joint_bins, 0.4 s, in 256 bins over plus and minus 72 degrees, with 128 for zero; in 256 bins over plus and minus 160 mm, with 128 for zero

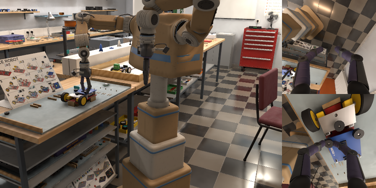R joints 98 44 -123 116 -62 -6 -117, 324 -304 85, 0 0 -100, 11 -99 0, 17, tips 0 -17 145, 0 16 146. L joints 140 46 -122 127 -75 30 37, 308 308 301, 0 -1 -100, 63 78 0, 31, tips 0 24 146, 0 -23 147. Torso joints 605. Base. Camera 907 1163 588, -53 -79 -32, -83 55 2

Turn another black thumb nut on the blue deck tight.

123 130 135 127 124 125 212 4 128 128 128 128 128 128 127 128 128 128 129 127 128 62 128 128 128 128 128 128 131 128 128 128
